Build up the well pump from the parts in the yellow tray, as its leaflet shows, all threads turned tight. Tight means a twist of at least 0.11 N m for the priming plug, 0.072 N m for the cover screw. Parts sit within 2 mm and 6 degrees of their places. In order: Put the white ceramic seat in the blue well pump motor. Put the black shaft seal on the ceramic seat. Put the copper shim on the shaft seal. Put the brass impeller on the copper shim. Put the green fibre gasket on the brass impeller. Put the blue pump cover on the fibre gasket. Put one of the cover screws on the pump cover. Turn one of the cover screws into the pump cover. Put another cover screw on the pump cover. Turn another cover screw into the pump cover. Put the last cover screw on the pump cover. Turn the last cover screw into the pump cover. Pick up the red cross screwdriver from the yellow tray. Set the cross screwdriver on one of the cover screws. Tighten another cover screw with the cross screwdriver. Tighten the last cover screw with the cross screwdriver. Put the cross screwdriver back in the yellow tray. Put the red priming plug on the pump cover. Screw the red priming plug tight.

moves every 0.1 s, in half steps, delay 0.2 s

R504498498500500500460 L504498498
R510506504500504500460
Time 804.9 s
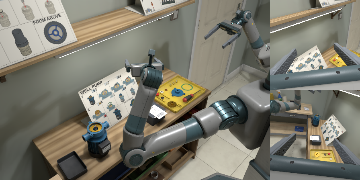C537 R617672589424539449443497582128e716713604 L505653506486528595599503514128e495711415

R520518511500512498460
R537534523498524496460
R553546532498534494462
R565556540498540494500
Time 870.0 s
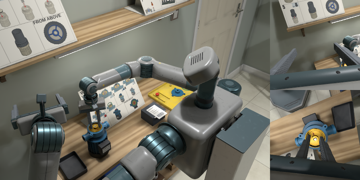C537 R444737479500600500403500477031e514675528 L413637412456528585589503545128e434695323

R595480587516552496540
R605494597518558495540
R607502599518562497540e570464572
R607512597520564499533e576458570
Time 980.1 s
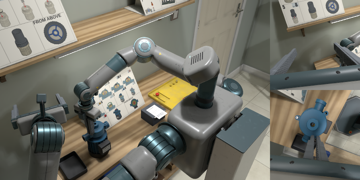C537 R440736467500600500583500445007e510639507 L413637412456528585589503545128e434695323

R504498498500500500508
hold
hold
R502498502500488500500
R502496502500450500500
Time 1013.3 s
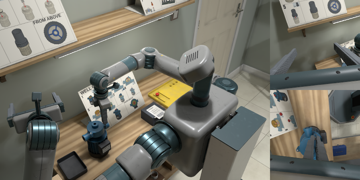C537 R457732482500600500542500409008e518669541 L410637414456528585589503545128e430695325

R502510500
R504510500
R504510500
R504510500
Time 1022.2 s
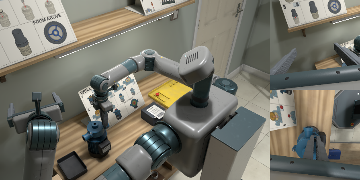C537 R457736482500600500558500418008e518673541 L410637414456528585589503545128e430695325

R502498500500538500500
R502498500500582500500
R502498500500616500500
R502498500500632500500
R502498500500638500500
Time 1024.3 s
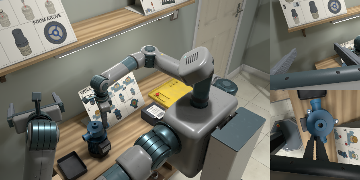C537 R457736482500600500471500596008e518667541 L410637414456528585589503545128e430695325

R504496500500640500500
R504496500500640500500
R504496500500640500500
R504496500500640500500
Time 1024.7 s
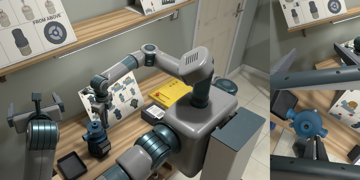C537 R457736482500600500551500586008e518664541 L410637415456528585589503545128e430695325

R504496500500640500500
R504496500500640500500
R504496500500638500500
R504496500500604500500
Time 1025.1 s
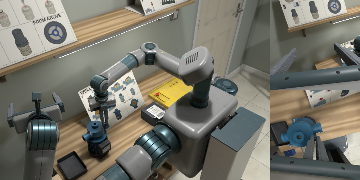C537 R457736482500600500598500521008e519662540 L410637414456528585589503545128e430695325

R504496500500560500500
hold
hold
hold
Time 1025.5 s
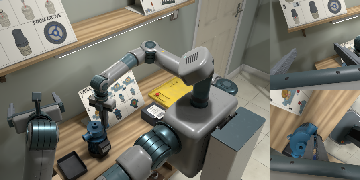C537 R457736482500600500591500458008e519660540 L410637414456528585589503545128e430695325

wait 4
R504494498
hold
hold
R504494498500500500510
R504494498500500500507
hold
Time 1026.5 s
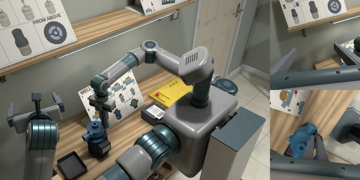C537 R457736482500600500590500456008e519659540 L409637415456528585589503545128e430695325

hold
R502500502500482500500
R502498502500440500500
R502496500500398500500
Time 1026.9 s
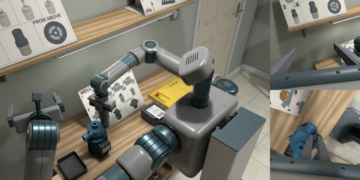C537 R457736481500600500590500456015e519659540 L410637414456528585589503545128e430695325

R502496500500372500500
R504496498500364500500
R504498500500360500500
R504498500500360500500
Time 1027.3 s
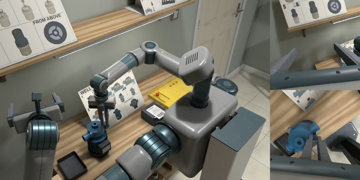C537 R457736482500600500600500502015e519661540 L410637414456528585589503545128e430695325

R502498500500360500500
R502498500500360500500
R504498500500360500500
R504498500500360500500
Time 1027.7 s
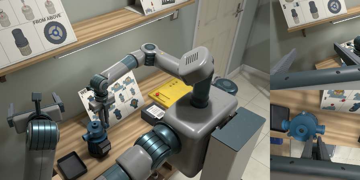C537 R457735482501600500567499575015e518664540 L410637414456528585589503545128e430695325

R504498500500358500500
R502498500498358500500
R502498500498360500500
R502498500500360500500
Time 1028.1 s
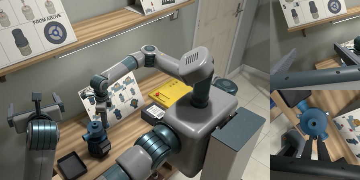C537 R457735482500600501490499600015e518666541 L410637414456528585589503545128e430695325

R504498500500360500500
R504498500500360500500
R504498500500360500500
R502498500500360500500
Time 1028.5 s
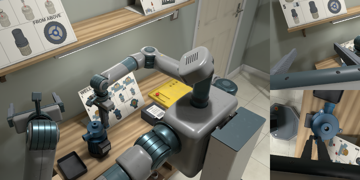C537 R457735482500600500420500560015e518668541 L410637414456528585589503545128e430695325

R502498500500358500500
R502498500500358500500
R504498500500360500500
R504498500500360500500
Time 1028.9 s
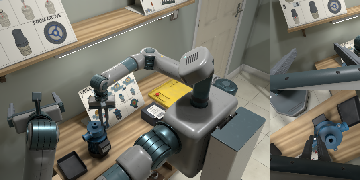C537 R457735482500600500402500482015e518670541 L410637414456528585589503545128e430695325

R504498500500360500500
R502498500500360500500
R502498500500360500500
R502500500500360500500
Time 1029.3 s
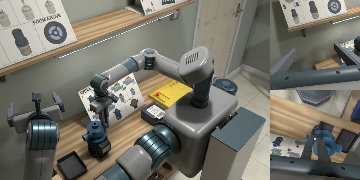C537 R457735482500600500447500415015e518671541 L410637414456528585589503545128e430695325

R504500500500358500500
R504502500500376500500
R504500500500418500500
hold
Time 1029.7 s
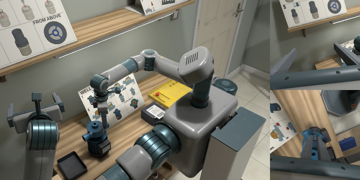C537 R457736482500600500526500403015e518673541 L410637414456528585589503545128e430695325

hold
hold
hold
hold
